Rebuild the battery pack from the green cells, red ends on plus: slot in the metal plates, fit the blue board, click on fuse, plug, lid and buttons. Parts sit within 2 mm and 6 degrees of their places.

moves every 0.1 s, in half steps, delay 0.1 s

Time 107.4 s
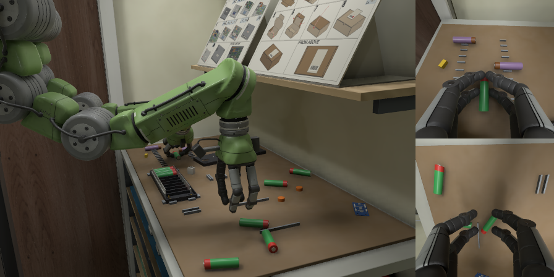C514 R509584434500600500468500595025t518480646i518520647m482520646r482479647e435543437 L465596580478569568595500531003t518510646i518491646m482484646r482515646e401547534

Li500492500r500504500
Lt500501500i500498500
L497500500
Lt500499500i500501500
Lt500499500
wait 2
L497494500t500499500i500501500
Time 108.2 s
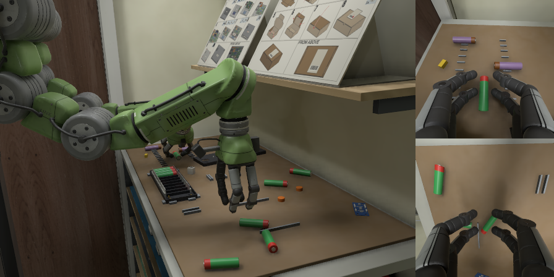C514 R509584434500600500468500595025t518480646i518520647m482520646r482479647e435543437 L465596580478569568595500531027t518521646i518478647m482480646r482521647e402547534

L497488500
L497478500497500500500
L497468500494500498500
L499464502482500493500
L497470500469500491500
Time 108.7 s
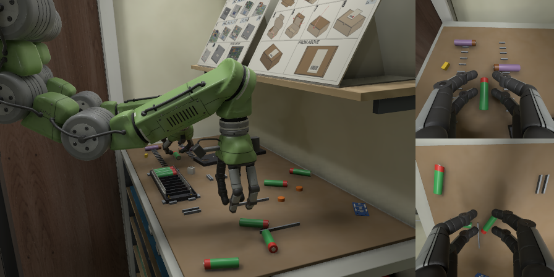C514 R509584434500600500468500595025t518480646i518520647m482520646r482479647e435543437 L465592580478571567595500531025t518521646i518479647m482480646r482521646e401545534

L497482500457500486500
L497496500449500484500
L499502502444500483500
L499504502444500480500
L497506500448500481500
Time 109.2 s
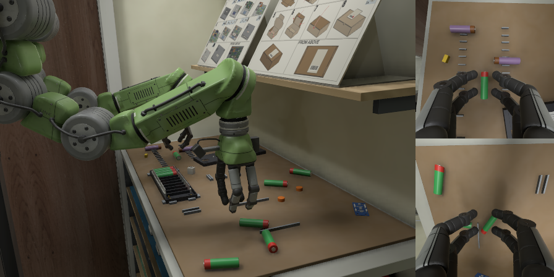C514 R509584434500600500468500595025t518480646i518520647m482520646r482479647e435543437 L465589579487591540595500530025t518521646i518479647m482480646r482521646e398543538

L497506500456500485500
L499508502468500489500
L497514500479500494500
L497514500490500497500
L498510499
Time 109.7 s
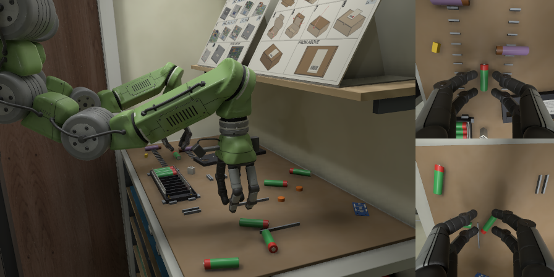C514 R509584434500600500468500595025t518480646i518520647m482520646r482479647e435543437 L465592578500600502595500530025t518521646i518479647m482480646r482521647e397543543

hold
hold
hold
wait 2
L497510500
L496522499500498500500t500498500i500503500m500502500r500497500
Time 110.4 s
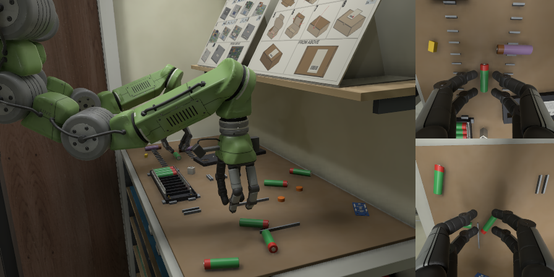C514 R509584434500600500468500595025t518480646i518520647m482520646r482479647e435543437 L465593578500600500595500530025t518521646i518479647m482480646r482521646e397544544

L496526499t500496500i500506500m500504500r500495500
L497522500t500496500m500504500
L497514500t500496500i500506500m500504500r500495500
Lt500496500i500506500m500505500r500495500
Lt500501500i500501499r500501500
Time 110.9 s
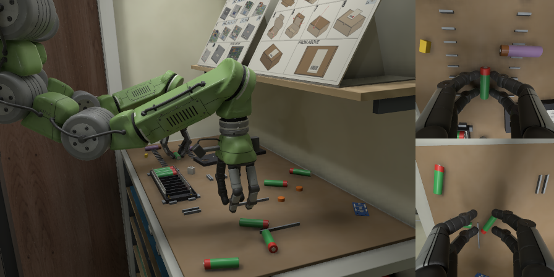C514 R509584434500600500468500595025t518480646i518520647m482520646r482479647e435543437 L465599578500600500595500531016t518516646i518484647m482483646r482516647e397546543

Lt500497499i500507497m500505498r500495498
Lt500491496i500514494m500511495r500487494
Lt500486494i500520491m500517492r500479491
Lt500486494r500479491
Lm500517493
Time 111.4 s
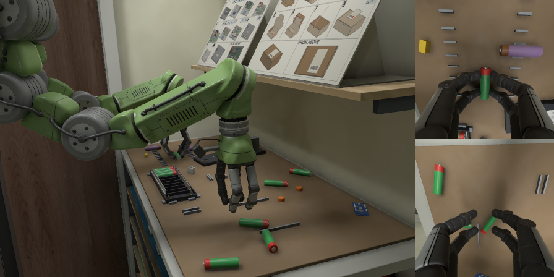C514 R509584434500600500468500595025t518480646i518520647m482520646r482479647e435543437 L465599578500600500595500531013t518515646i518487646m482486646r482515646e397546543

hold
hold
L498496499
L498490499
L498476496500498500500
L498464490502492501500
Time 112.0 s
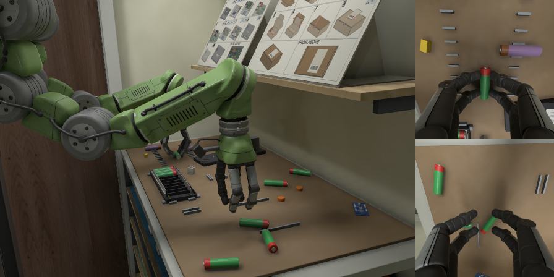C514 R509584434500600500468500595025t518480646i518520646m482520646r482479647e435543437 L465598578500600500595500531012t518515646i518487646m482486646r482514646e397546543

L498458470504476501500
L497462446507460501500
L495474424509444502500
L495484411510434500500
L495490401511426499500
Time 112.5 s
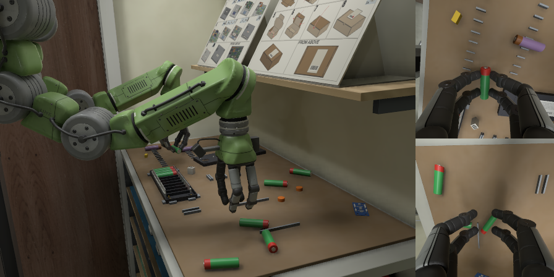C514 R509584434500600500468500595025t518480646i518520647m482520646r482479647e435543437 L465590568499600505584498555012t518515646i518487646m482486646r482514646e395545540

L495494398513422497500
L494496395514420496500
Re502502501 L494500395513420493500e498492478
L495502398513422493500
L494504403513426490500
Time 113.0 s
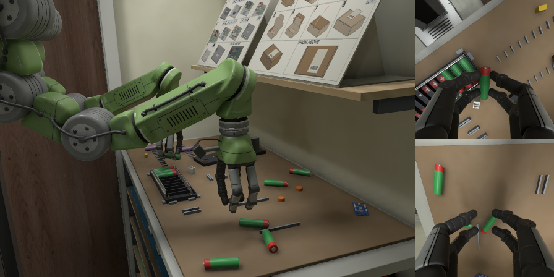C514 R509584434500600500468500595025t518480646i518520647m482520646r482479647e435544437 L464588542496599515530487595012t518515646i518487646m482486646r482514646e392547533

L495504414513434490500
L496504425510444490500
L496508448506460492500
L496512466504474495500
L497512485501488498500
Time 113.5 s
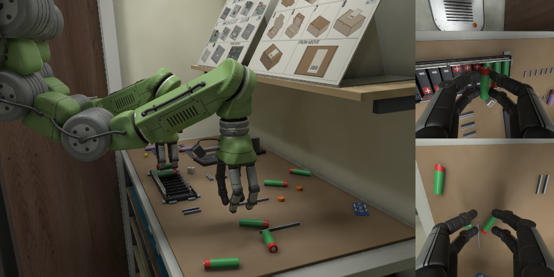C514 R509584434500600500468500595025t518480646i518520646m482520646r482479647e435544437 L463590521493597523476476594012t518515646i518487646m482486646r482514646e395547527

L498508496
L497504500
L499500502498500499500
hold
hold
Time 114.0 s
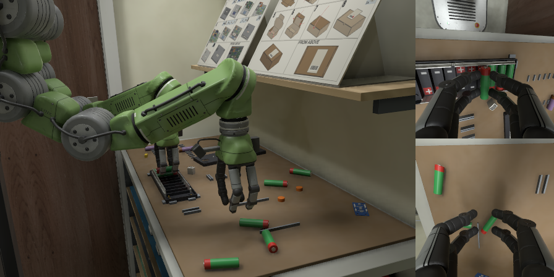C514 R509584434500600500468500595025t518480646i518520647m482520646r482479647e435544437 L463592519492597524471475592012t518515646i518487646m482486646r482514646e395548527

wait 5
L496500502
hold
hold
hold
L499502502499496507500
L502504501497494513500
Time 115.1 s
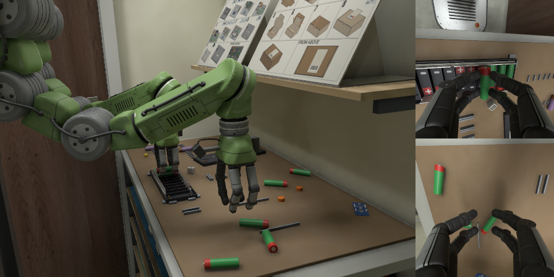C514 R509584434500600500468500595025t518480646i518520647m482520646r482479647e435544437 L463592519492597523471475592012t518515646i518487646m482486646r482514646e395549527

L502506501497496513500
L499508502497498507500
L500506503e504496501
L500504503500500497500e500498500
L499504502503500493500e490506500
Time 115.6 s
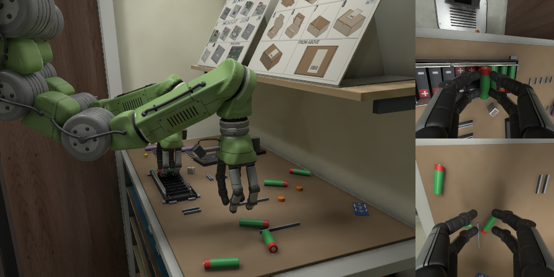C514 R509584434500600500468500595025t518480646i518520646m482520646r482479647e435544437 L463594520484596521470475592012t518515646i518487646m482486646r482514646e399546526

L496506499504500488500e480514502
L496506499503500487500
L497506500502500491500
L497508500
L497506500t500490496i500514494m500514494r500486494
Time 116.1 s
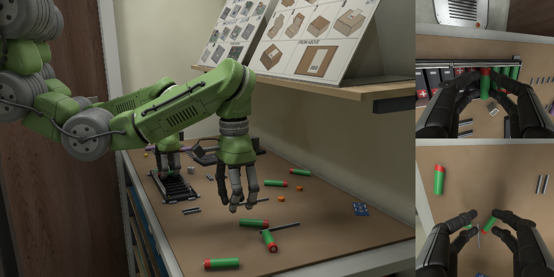C514 R509584434500600500468500595025t518480646i518520647m482520646r482479647e435544437 L463596520492597524468475591012t518515646i518487646m482486646r482514646e395549527

Lt500497499i500505499m500505499r500495499
Lt500501500i500499500m500499500r500501500
Lt500501500i500498500r500501500
Lt500501500i500497500m500498500r500501499
Lt500502500i500497500m500497500r500502499
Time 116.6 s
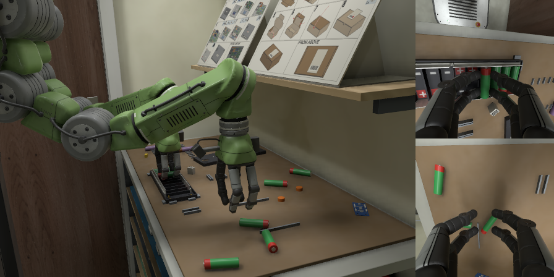C514 R509584434500600500468500595025t518480646i518520647m482520646r482479647e435544437 L463596519492597524468475591014t518516646i518486646m482485646r482516646e395549527

Lt500504500i500495501m500495500r500503500
Lt500504500
Lt500504500i500495501m500495501
Li500498500m500499500
Lt500503501
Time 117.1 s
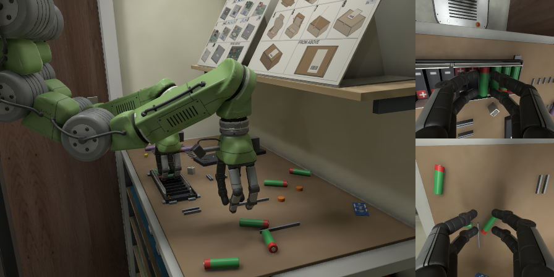C514 R509584434500600500468500595025t518480646i518520646m482520646r482479647e435544437 L463596519492597524468475591021t518519645i518482647m482481646r482518646e395549527

Li500501500m500501500
L497498503
Lt500503501r500501500
hold
L497500500
Lt500501501
Lt500500501
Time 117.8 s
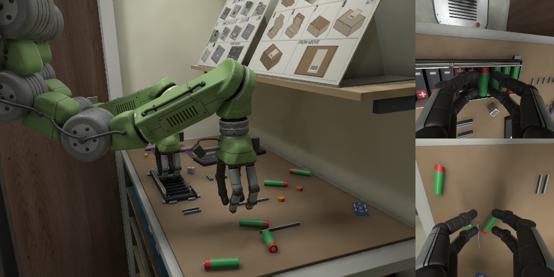C514 R509584434500600500468500595025t518480646i518520647m482520646r482479647e435544437 L463596520492597524468475591023t518521646i518482646m482481646r482518646e395549527

R499498504 L496496502
R504498511500500497500 L497490503t500499500
R513498526499502492500 L498476509i500499500e497482503
R521496540498506486500 L496464520498500499500i500498500m500499500r500501500
R535496562498510480500 L493462551495500496500
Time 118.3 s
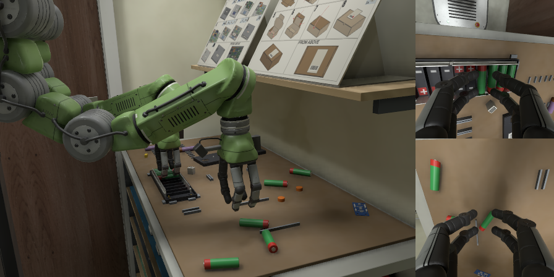C514 R511584437504600500469501595025t518480646i518520647m482520646r482479647e436545438 L463593521492597524468475591023t518521647i518482646m482481646r482519646e395547527

R547496582500512474500 L492468581493500497500r500501501
R559494599499514469500 L489472606491500498500i500499500
R566494610500514464500 L487476621490500497500
R568496614502514463500 L486478630490500497500m500499501
R568500614503514461500t500497500i500503500m500503500r500498500 L487480634490500497500
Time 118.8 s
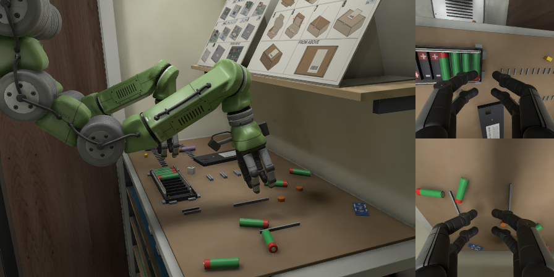C514 R527583460528596497482509598025t518480646i518520647m482520646r482479647e438549445 L461586544495599516467484593025t518521647i518480647m482480646r482520647e390544532

R569502615504514460500 L486482632490500497500
R569504615504514460500i500502500 L487486634491500495500
R571506613507514459500e509502528 L486490632491500495500e518466535
R569510612507514459500e523494552 L487494628493500497500
R567512611507512462500e527484555 L488494614493500497500
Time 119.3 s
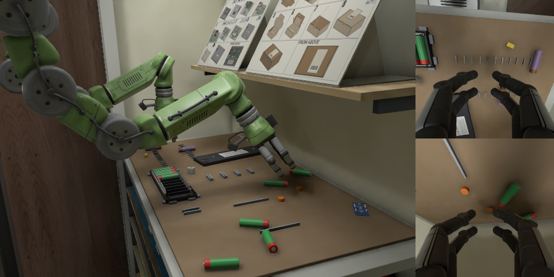C514 R546584489557582494498509600030t518477646i518523647m482523646r482478647e442550457 L458582578498600505467495594025t518521647i518480647m482479647r482520647e392541540

R567514608507510462500 L491496598494500498500
R562512596508508465500 L492502571496500499500
R552512583507506469500 L495508545498500499500
R536514560506504477500 L496508520
R523516539505502484500 L497506503501500498500
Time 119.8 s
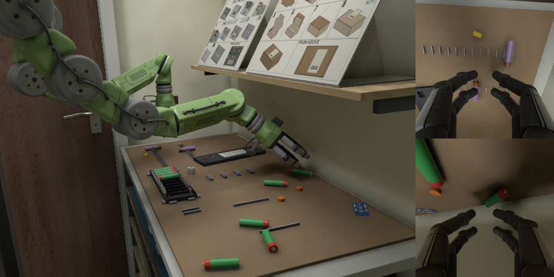C514 R562588514577563492508503600030t518477646i518523647m482523646r482478647e451543471 L456583598500600500467500594025t518521647i518480647m482479647r482520647e397537550

R510514513 L498502496
R502508501 L498500496
R498504496
hold
hold
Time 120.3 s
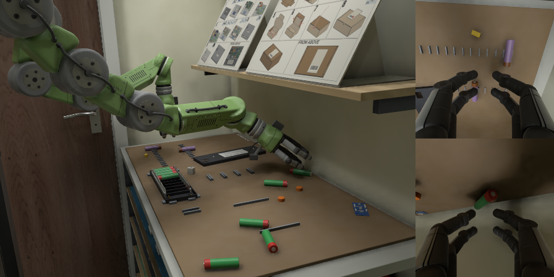C514 R565590518580559492509500600030t518477646i518523647m482523646r482477647e454540476 L456584598500600500467500594025t518521647i518480647m482479647r482520647e397538550

hold
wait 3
R499498494 L499498494
hold
L498498496
hold
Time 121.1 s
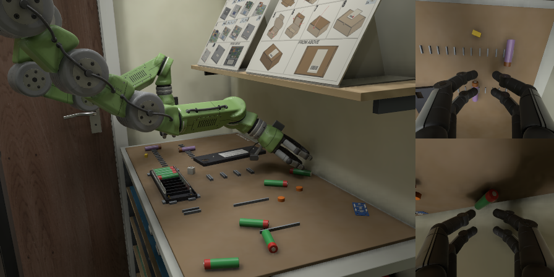C514 R565590517580559492509500600030t518477646i518523647m482523646r482477647e454540475 L456584598500600500467500594025t518521647i518480647m482479647r482520647e397538550

hold
R497508497
R497520497501500498500t500502500i500497500m500498500r500503500
R497526497t500504500i500495500m500496500r500506500
R497524497t500504500i500495500m500496500
R498512499t500504500i500495500m500496500r500506500
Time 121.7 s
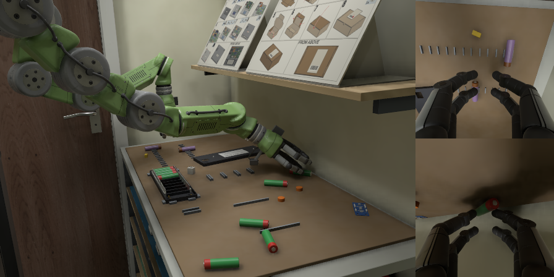C514 R565594517581559493509500600026t518479646i518521647m482522646r482480647e454540476 L456584598500600500467500594025t518521647i518480647m482479647r482520647e397538550

R497504497t500504500i500495500m500496500r500506500
Rt500499500i500501500m500496500r500506500
Rt500499500i500501500m500496500r500506500
Rm500496500r500506499
Rm500496500r500506500
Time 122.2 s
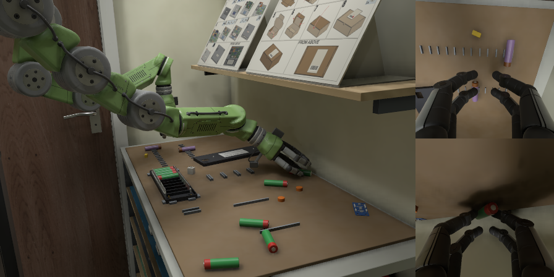C514 R565596517581559493509500600021t518481647i518518647m482515646r482490647e455539476 L456584598500600500467500594025t518521647i518480647m482479647r482520647e397538550

Rm500496500r500506500
Rm500496500r500504500
Rm500495500
Rm500495500
Rm500495500
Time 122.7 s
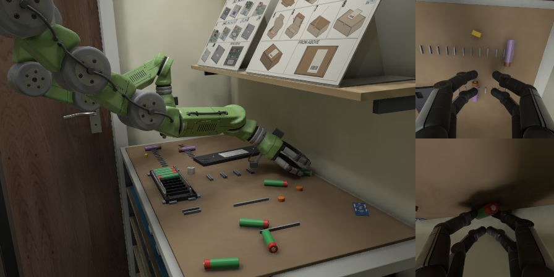C514 R565596517581559493509500600021t518481647i518518647m482510647r482495647e455539476 L456584598500600500467500594025t518521647i518480647m482479647r482520647e397538550

Rt500501500i500498499m500499499r500502499
Rt500506498i500490497m500492496r500510496
Rt500502500i500497500m500496499r500501499
Rt500502500i500498500m500496499r500504499
Rt500506498i500492497m500490496r500510495
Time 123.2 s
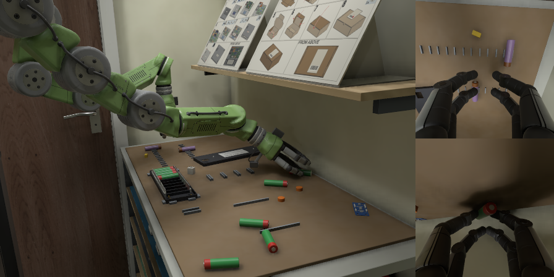C514 R565596517581559493509500600018t518482646i518516647m482508647r482495647e455539476 L456584598500600500467500594025t518521647i518480647m482479647r482520647e397538550

Rt500511496i500485494m500484492r500517491
Rt500512495i500483492m500482490r500519489
Rt500512496i500483493m500481491r500520490
Rt500512495m500481491
Rm500481490r500520489
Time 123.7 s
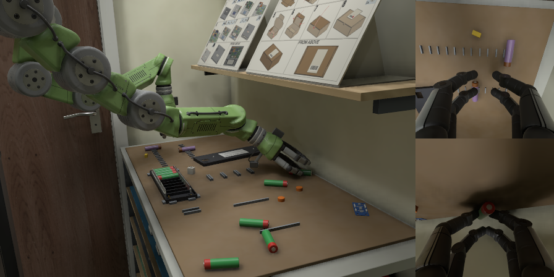C514 R565596517581559493509500600014t518484646i518514645m482507646r482496646e455539476 L456584598500600500467500594025t518521647i518480647m482479647r482520647e397538550

Rt500513495i500483493m500480490
Rr500520489
hold
R498494499
R497490497
R494476498
R485464496502498501500
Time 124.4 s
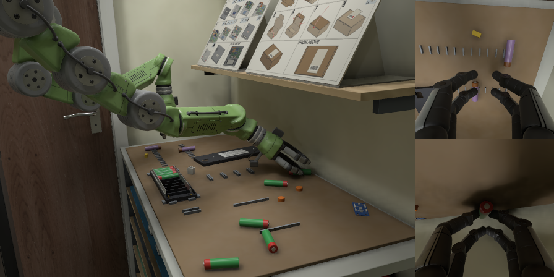C514 R565595517581559493509500600012t518485646i518513645m482507646r482497647e454539476 L456584598500600500467500594025t518521647i518480647m482479647r482520647e397538550

R463458496503494503500
R435462494505488504500
R407470492506484502500
R389480491507480503500
R377488491507478503500
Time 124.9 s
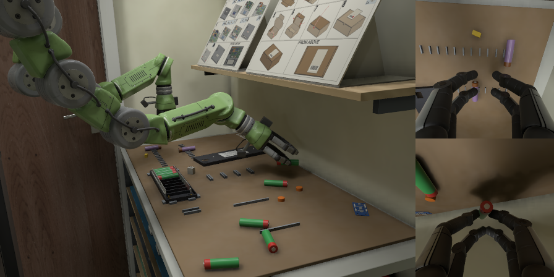C514 R553586517580561501502497600012t518485646i518513645m482507646r482497647e442550468 L456584598500600500467500594025t518521647i518480647m482479647r482520647e397538550

R374490491510478503500
R371494491510476503500
R373496492509476502500
R373498492510476500500
R370500493511476499500
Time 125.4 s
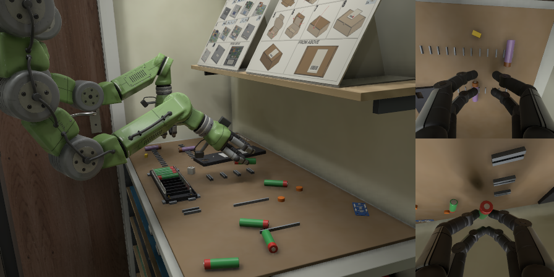C514 R520584516576562521481489598012t518485646i518513645m482507646r482497647e418560450 L456584598500600500467500594025t518521647i518480647m482479647r482520647e397538550

R368504491511476499500
R371506491511478499500
R375508492511478496500
R380508493511478496500
R391508495511480496500
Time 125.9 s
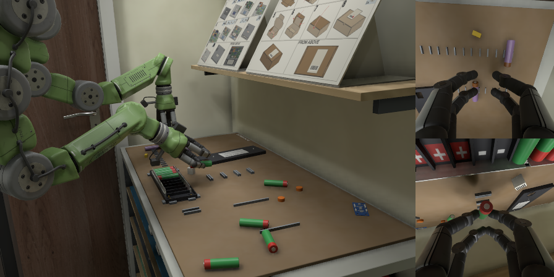C514 R487585515570558542462481591012t518485646i518513645m482507646r482497647e398561427 L456584598500600500467500594025t518521647i518480647m482479647r482520647e398538550

R407508494508484496500
R434512496507488498500
R457516496504492498500
R478514498504496498500 L498498499
R490512500
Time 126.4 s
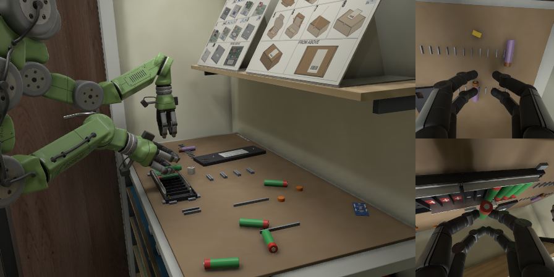C514 R467587514566553554451476584012t518485646i518513645m482507646r482497647e394557410 L456584598500600500467500594025t518521647i518480647m482479647r482520647e398538550

R497506500500498500500
hold
hold
hold
hold
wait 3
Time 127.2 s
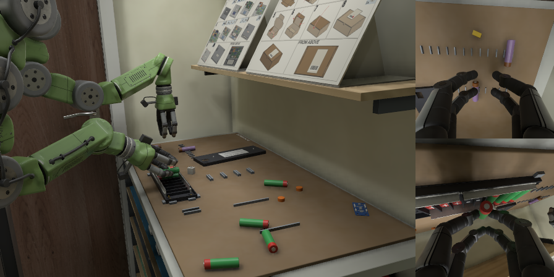C514 R466589514565552555450476583012t518485646i518513645m482507646r482497647e393557409 L456584598500600500467500594025t518521647i518480647m482479647r482520647e398538550

hold
R497500500
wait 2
Rt500513494i500484494m500479490r500521489
hold
R500498500500502503500
R503502500498510509500
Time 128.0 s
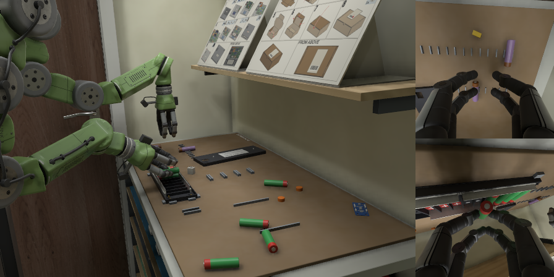C514 R466589514565552555450476583012t518485646i518514646m482507647r482497647e394557410 L456584598500600500467500594025t518521647i518480647m482479647r482520647e398538550

R506504502496516515500
R503504503494512513500
R502506501497504510500
R501506498
R503504500501500498500
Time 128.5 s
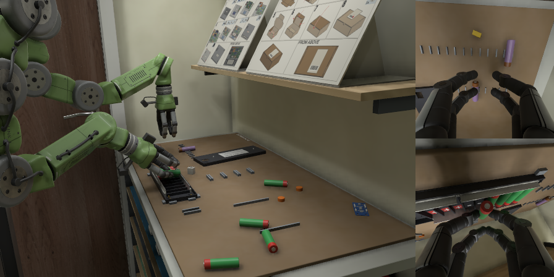C514 R467590515564560548459474587012t518485646i518514646m482507647r482497647e396558414 L456584598500600500467500594025t518521647i518480647m482479647r482520647e398538550

R501504498502502491500
R497506497503502487500
R494508498504500488500
R496508499503498493500
R496508499
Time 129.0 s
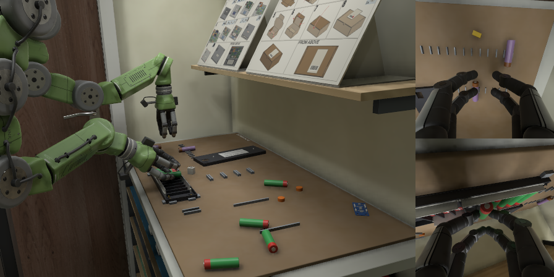C514 R467592515568555549458475587012t518486645i518514646m482507647r482497647e396558413 L456584598500600500467500594025t518521647i518480647m482479647r482520647e398538550

R498506499501500498500t500509496i500487495m500484492r500516491
R498502499t500503499i500495499m500494498r500506498
Rt500499500i500501500m500501500r500499500
R500500497t500498500i500501500m500501500r500499500
Rt500498500i500502500m500502500r500499500
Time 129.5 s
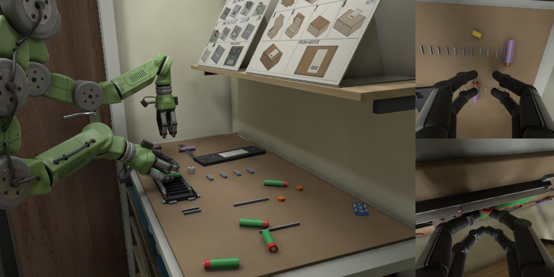C514 R467593515569553550457475587014t518485646i518515646m482508647r482496648e396558412 L456584598500600500467500594025t518521647i518480647m482479647r482520647e398538550

Rt500498500i500503500m500502499r500498499
Rt500495500i500506500m500506499r500494499
Rt500496501i500508501m500510500r500489500
Ri500508501r500487500
Rt500501501i500508501m500505500r500491500
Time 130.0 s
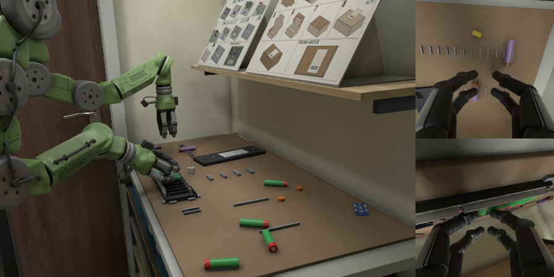C514 R467593514568553550457475587022t518480646i518518645m482514647r482489647e396558412 L456584598500600500467500594025t518521647i518480647m482479647r482520647e398538550

R497500500i500508501
Ri500508502
R497498500
Ri500507502
hold
